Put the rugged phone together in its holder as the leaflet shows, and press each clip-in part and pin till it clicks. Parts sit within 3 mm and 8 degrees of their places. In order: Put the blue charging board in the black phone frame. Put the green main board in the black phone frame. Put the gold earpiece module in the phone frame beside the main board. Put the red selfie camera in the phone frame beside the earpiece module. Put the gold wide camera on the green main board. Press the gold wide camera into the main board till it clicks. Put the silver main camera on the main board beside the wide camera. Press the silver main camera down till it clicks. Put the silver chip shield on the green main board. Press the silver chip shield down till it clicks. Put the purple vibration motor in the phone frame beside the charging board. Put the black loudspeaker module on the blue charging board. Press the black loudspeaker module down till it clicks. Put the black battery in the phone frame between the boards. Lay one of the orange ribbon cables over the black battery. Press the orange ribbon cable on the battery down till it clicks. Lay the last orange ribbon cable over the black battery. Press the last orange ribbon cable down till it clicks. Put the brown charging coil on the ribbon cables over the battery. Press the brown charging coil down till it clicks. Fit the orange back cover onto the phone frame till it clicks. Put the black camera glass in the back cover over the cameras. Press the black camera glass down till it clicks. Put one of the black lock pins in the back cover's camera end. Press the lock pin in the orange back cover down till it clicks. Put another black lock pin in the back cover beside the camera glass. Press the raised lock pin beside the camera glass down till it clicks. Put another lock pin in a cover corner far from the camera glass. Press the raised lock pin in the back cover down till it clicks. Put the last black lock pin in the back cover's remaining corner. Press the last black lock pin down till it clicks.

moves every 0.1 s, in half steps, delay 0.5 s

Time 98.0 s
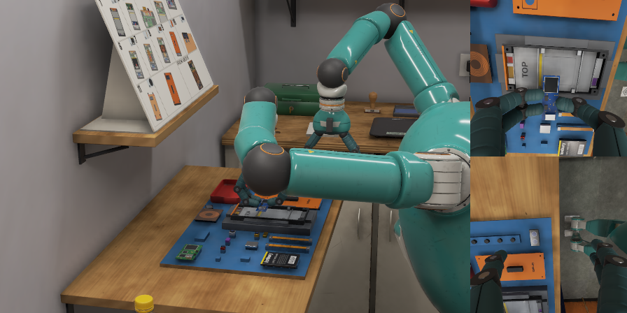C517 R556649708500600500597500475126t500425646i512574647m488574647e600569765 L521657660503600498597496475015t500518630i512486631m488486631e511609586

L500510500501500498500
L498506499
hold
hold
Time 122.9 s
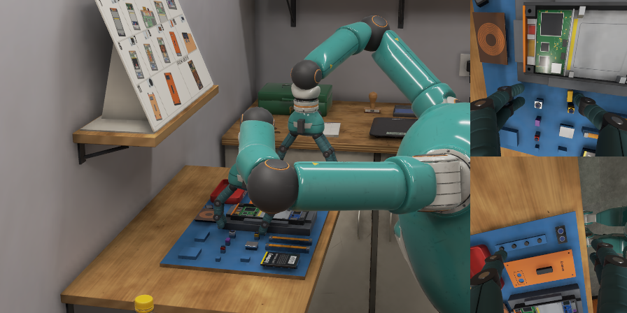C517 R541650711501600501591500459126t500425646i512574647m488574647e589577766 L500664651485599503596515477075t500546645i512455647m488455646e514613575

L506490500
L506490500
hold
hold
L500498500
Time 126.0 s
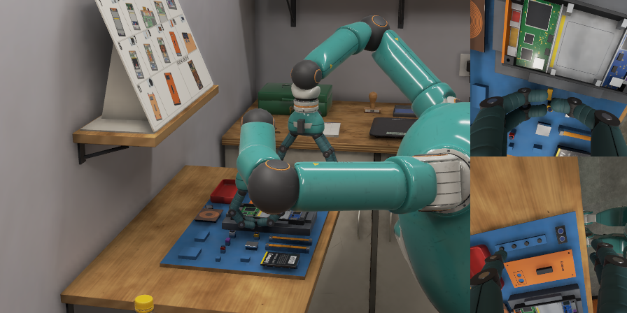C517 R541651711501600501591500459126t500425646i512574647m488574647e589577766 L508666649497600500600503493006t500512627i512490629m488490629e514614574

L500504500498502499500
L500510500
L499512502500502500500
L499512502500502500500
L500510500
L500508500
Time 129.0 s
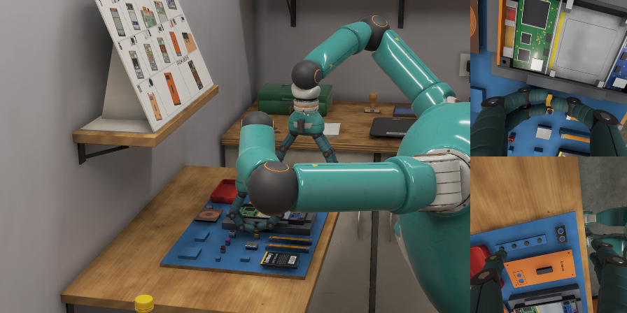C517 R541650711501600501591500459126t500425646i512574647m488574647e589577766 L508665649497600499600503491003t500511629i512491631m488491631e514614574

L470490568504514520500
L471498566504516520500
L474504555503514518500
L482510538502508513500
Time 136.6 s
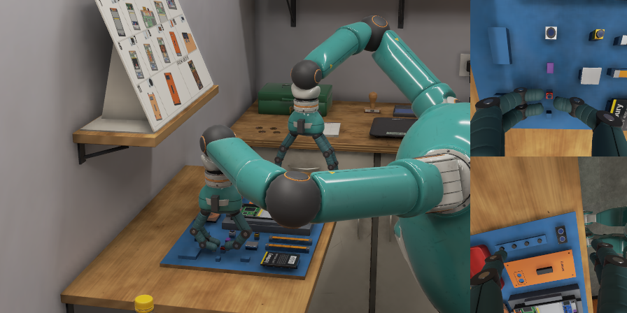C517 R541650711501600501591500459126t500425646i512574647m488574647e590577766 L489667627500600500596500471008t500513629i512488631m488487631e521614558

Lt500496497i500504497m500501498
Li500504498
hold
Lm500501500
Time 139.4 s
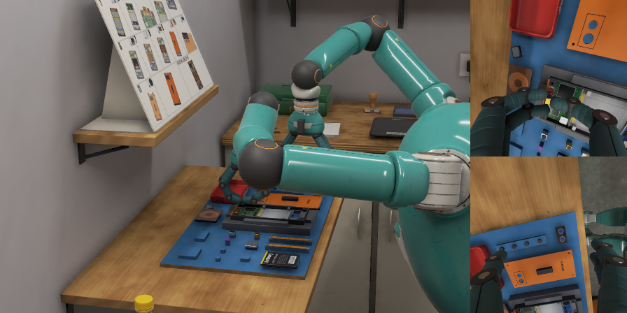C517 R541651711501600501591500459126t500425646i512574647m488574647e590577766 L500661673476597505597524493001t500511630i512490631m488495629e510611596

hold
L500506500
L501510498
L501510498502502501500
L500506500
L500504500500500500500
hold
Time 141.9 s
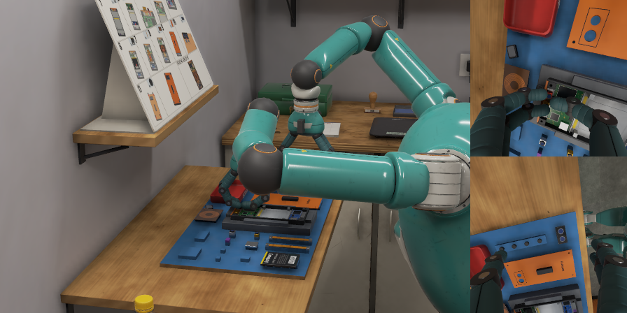C517 R541650711501600501591500459126t500425646i512574647m488574647e590577766 L500663673476597506597524492001t500511630i512490631m488495629e510612595

Lt500503500i500498500m500497500
Lt500504500i500496500m500496500
Lt500504500i500496500m500493501
hold
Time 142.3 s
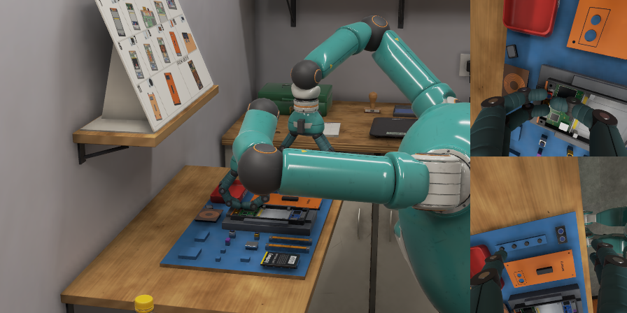C517 R541650711501600501591500459126t500425646i512574647m488574647e590577766 L500663673476597506597524492001t500511630i512490632m488495629e510612595

Lt500501500i500499499
Lm500498501
hold
hold
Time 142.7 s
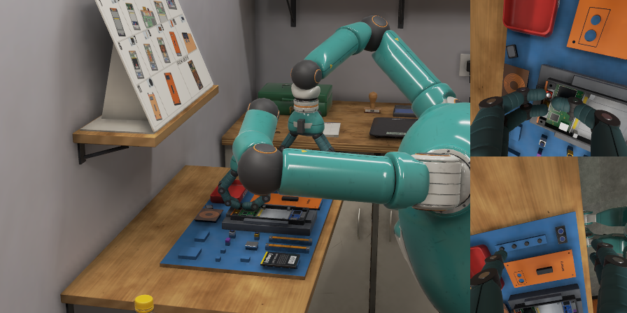C517 R541650711501600501591500459126t500425646i512574647m488574647e590577766 L500663673476597506597524492010t500515630i512487632m488489630e510612595

Lm500499500
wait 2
L505482485499504497500
L509466465497506495500
L517468434495510490500
L525480409492512485500
L527496395493514483500
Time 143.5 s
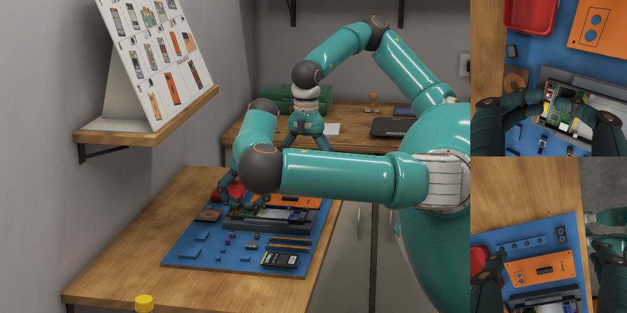C517 R541650711501600501591500459126t500425646i512574647m488574647e590577766 L500663673476597506597524492012t500515630i512486631m488486631e510612595

L526510397495514484500e528502404
L520526423496512486500e525506428
L513534452497508491500e516512455
L505530477e508510482
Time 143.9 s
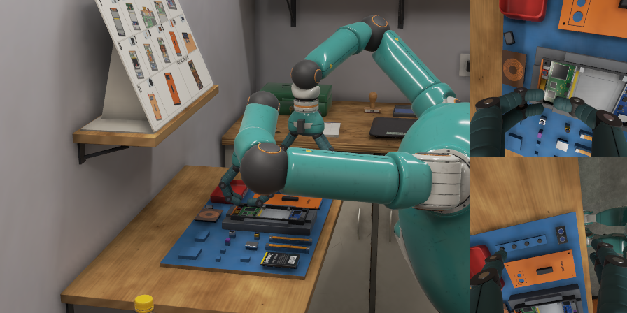C517 R541651711501600501591500459126t500425646i512574647m488574647e590577766 L503657660483599504597517485012t500515630i512486631m488486631e512610583

L500518494499500497500
L500510500
L500508500
hold
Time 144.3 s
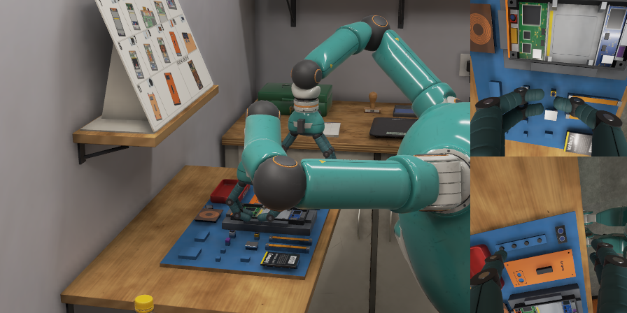C517 R541651711501600501591500459126t500425646i512574647m488574647e590577766 L508662643493600502597507476012t500515630i512486631m488486631e517611567

hold
hold
hold
hold
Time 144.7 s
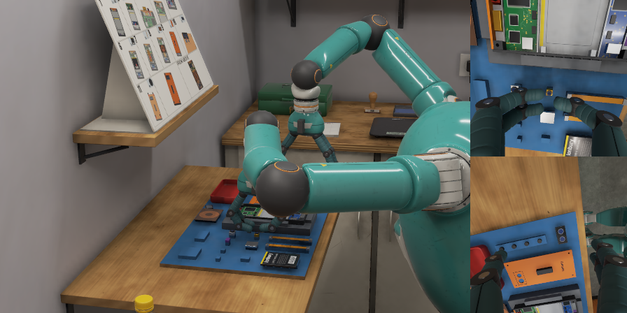C517 R541651711501600501591500459126t500425646i512574647m488574647e589577766 L508665642494600502597506476012t500515630i512486631m488486631e517612567

L500504500498504499500
L500510500498506499500
L500512500
L500510500500502500500
L500506500
L500504500
hold
Lt500495500i500505500m500505500
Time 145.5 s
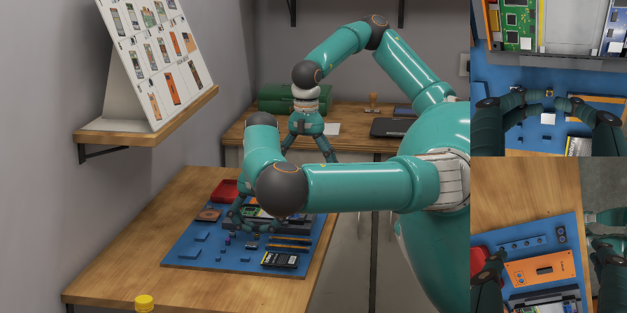C517 R541651711501600501591500459126t500425646i512574647m488574647e590577766 L508666642495600501596505474012t500515630i512486631m488486631e517613567

hold
Lt500495500i500505500m500505500
Lt500496500i500505500m500505500
Lt500501500i500501500m500505500
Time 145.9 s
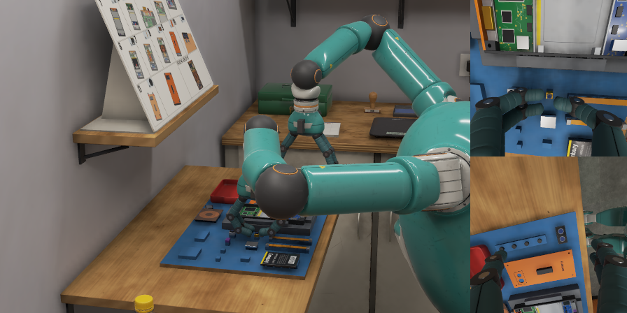C517 R541650711501600501591500459126t500425646i512574647m488574647e590577766 L508667642495600501596506473012t500515630i512486631m488486631e517613567

Lt500500499i500502499m500500499
Lt500498497i500503497m500500498
Lt500497498i500503498m500500499
Lt500496498
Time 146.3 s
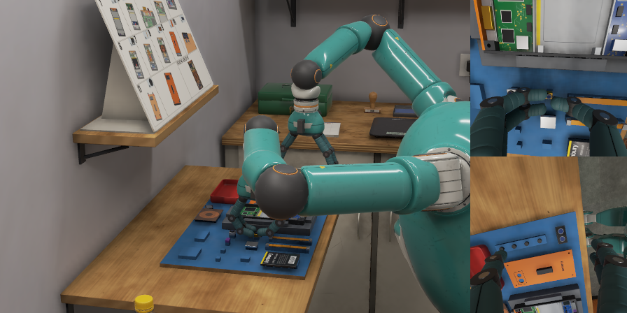C517 R541650711501600501591500459126t500425646i512574647m488574647e590577766 L508667642495600501596506473004t500511630i512490631m488491631e517613567

Li500504498m500501500
hold
hold
L500496500
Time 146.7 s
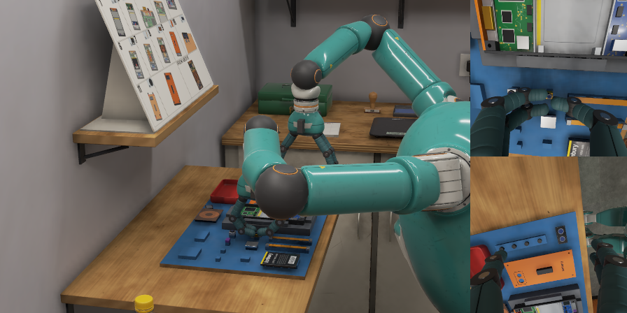C517 R541651711501600501591500459126t500425646i512574647m488574647e590577766 L508667642495600501596506473003t500511629i512490631m488493629e517613567

L499490502
L499476508
L498464520
L490462545
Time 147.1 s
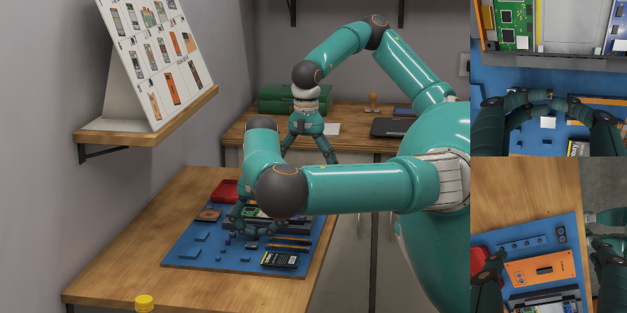C517 R541651711501600501591500459126t500425646i512574647m488574647e590577766 L508667642495600501596505473002t500511630i512490631m488494629e517613567

L482466570500498500500
L480480584
L481494586
L484506570499498502500
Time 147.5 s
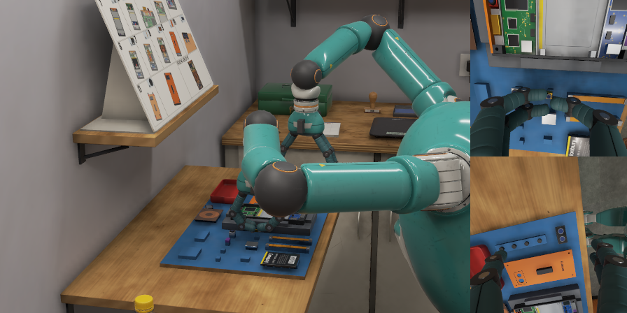C517 R541650711501600501591500459126t500425646i512574647m488574647e590577766 L507661646494600501596506473002t500511630i512490631m488494629e516611569

L489512549
L494514525
L498514508502500501500
L500512500
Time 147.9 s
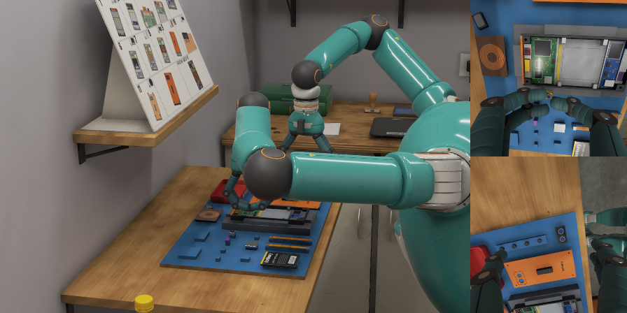C517 R541651711501600501591500459126t500425646i512574647m488574647e589577766 L503658663495600500596505474002t500511630i512490631m488494629e511610586

L501506498502500501500
L500502500
hold
hold
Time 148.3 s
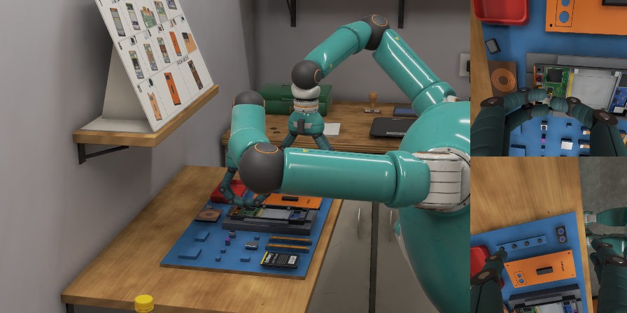C517 R541650711501600501591500459126t500425646i512574647m488574647e589577766 L502661668494600500597506475002t500511630i512490631m488494629e510612593

hold
hold
L500504500
L501508498
L501508498
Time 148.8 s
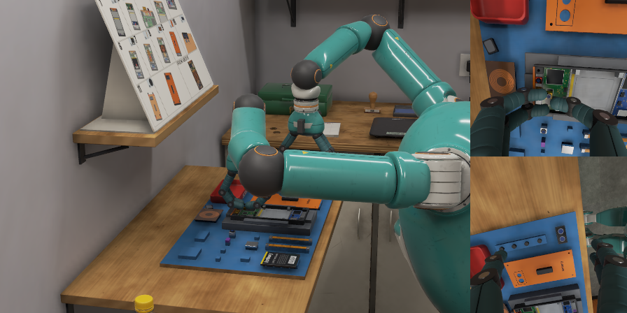C517 R541651711501600501591500459126t500425646i512574647m488574647e590577766 L502661668494600501597506475002t500511630i512490631m488494629e510613593

L500506500
hold
L500502500
hold
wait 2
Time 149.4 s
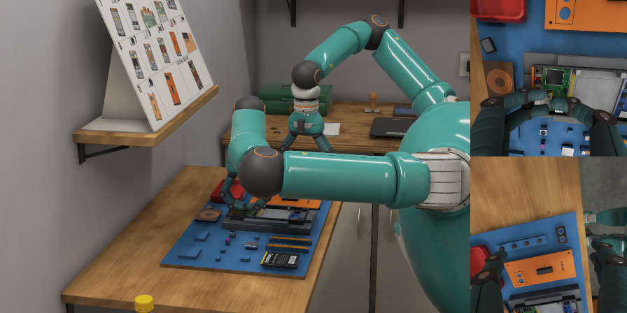C517 R541651711501600501591500459126t500425646i512574647m488574647e590577766 L502663668494600501597506475002t500511630i512490631m488494629e510613592

L500502500498498499500
hold
L500502500
Lt500498499i500504498
Lt500499500i500501500
Lt500501500i500499500m500499500
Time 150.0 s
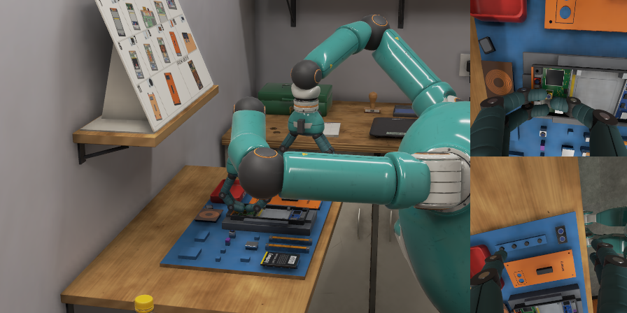C517 R541650711501600501591500459126t500425646i512574647m488574647e590577766 L502663668494600500597506476002t500511630i512490631m488494629e510613593

Lt500502500i500498500m500497500
Lt500504500i500496500m500496500
Li500496500
Li500498500m500496501
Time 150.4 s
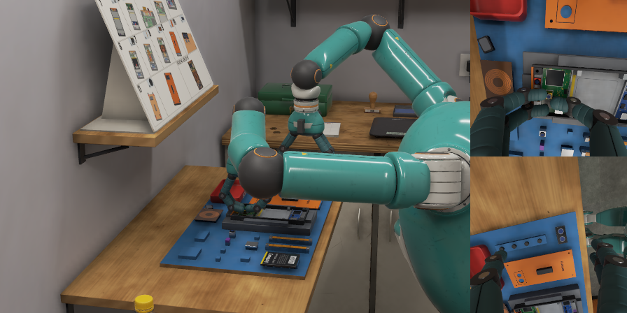C517 R541650711501600501591500459126t500425646i512574647m488574647e590577766 L502663668494600500597506476002t500511630i512490631m488494629e510613593

Lm500496501
hold
hold
hold
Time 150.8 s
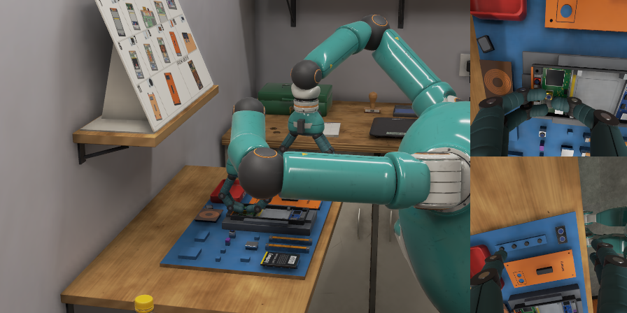C517 R541651711501600501591500459126t500425646i512574647m488574647e590577766 L502664668494600500597506476007t500514630i512487631m488491629e510614593

hold
L499496502502512501500t500501500m500498501
L497494501502524501500
L498498499500518500500m500499500
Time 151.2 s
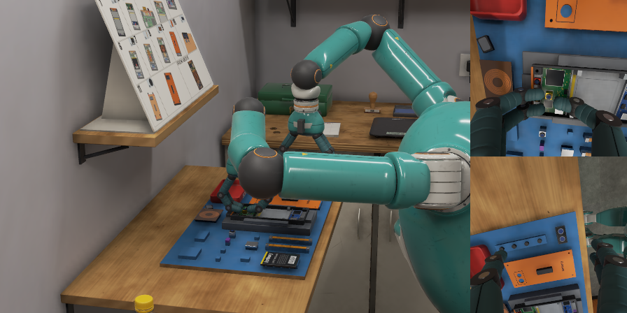C517 R541650711501600501591500459126t500425646i512574647m488574647e590577766 L502663668494600500597506476011t500515630i512486631m488487630e510614593

L500502500500506500500
hold
hold
Lt500495500i500505500m500504500
Lm500505500
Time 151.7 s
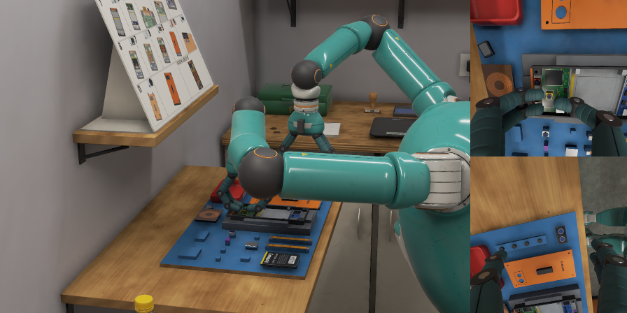C517 R541650711501600501591500459126t500425646i512574647m488574647e590577766 L502663668494600501594506465013t500516630i512486631m488486631e510614592

Lt500495500i500506499m500505500
Lt500496500i500506499m500505500
Lt500501500i500501499m500505500
Lt500500499m500502500
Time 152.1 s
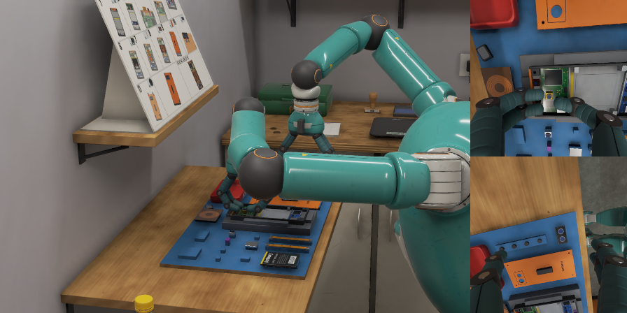C517 R541650711501600501591500459126t500425646i512574647m488574647e590577766 L502663668494600502593506465009t500513630i512488631m488487631e510614592

Lt500498498i500503498m500500499
Lt500496498m500500499
hold
Li500504498m500501499
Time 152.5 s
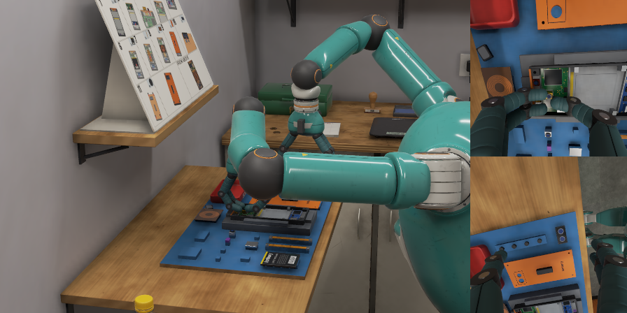C517 R541650711501600501591500459126t500425646i512574647m488574647e590577766 L502663668494600502593507465003t500511630i512490632m488493631e510614592

Li500505498
hold
hold
L500496500
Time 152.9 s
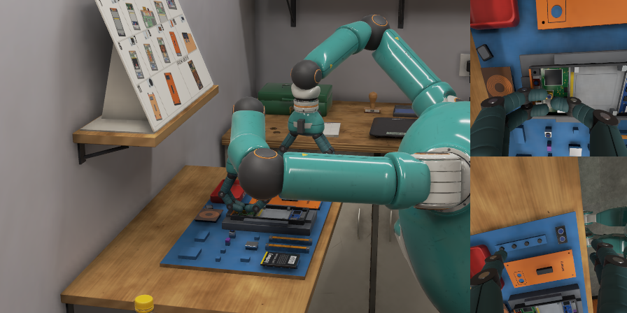C517 R541650711501600501591500459126t500425646i512574647m488574647e590577766 L502663668494600502593506465002t500511630i512490631m488493630e510614592

L500492500
hold
hold
hold
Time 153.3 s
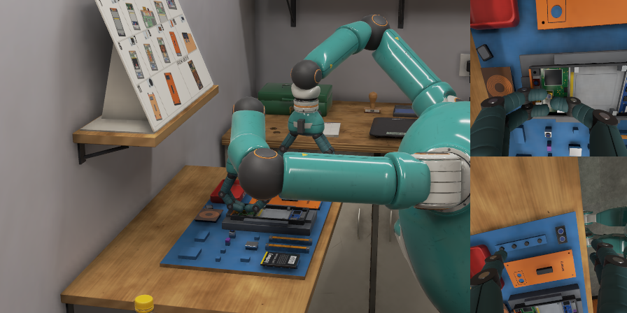C517 R541650711501600501591500459126t500425646i512574647m488574647e590577766 L502663668494600502593506465002t500511630i512490632m488494629e510614592

hold
hold
L500502500500486500500
L502504501500474500500
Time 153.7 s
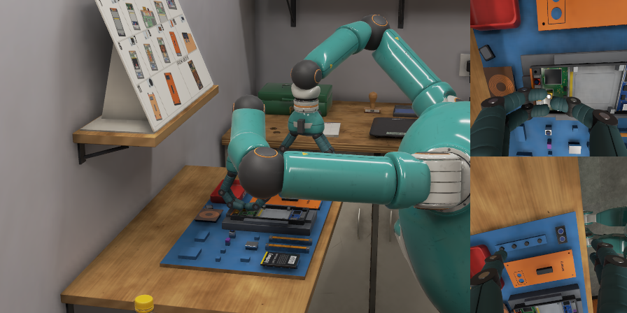C517 R541651711501600501591500459126t500425646i512574647m488574647e590577766 L502662668494600502593506465002t500511630i512490632m488494629e510613592

L502504501500480500500
hold
hold
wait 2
L500502500500498500500
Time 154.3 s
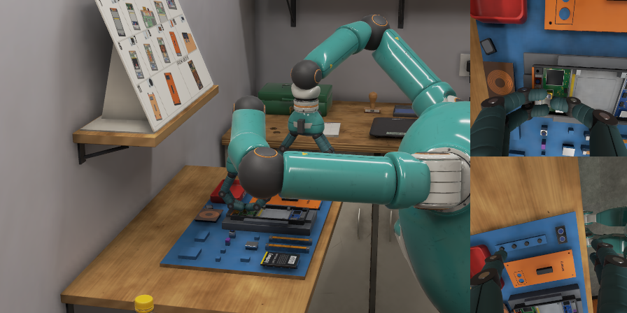C517 R541651711501600501591500459126t500425646i512574647m488574647e590577766 L502663668493600501597507477002t500511630i512490632m488494629e510613593

L500504500500496500500
L500504500e500494500
Lt500498499i500504498
Lt500499499i500501499
Lt500501500i500499500m500499500
Lt500502500i500498500m500498500
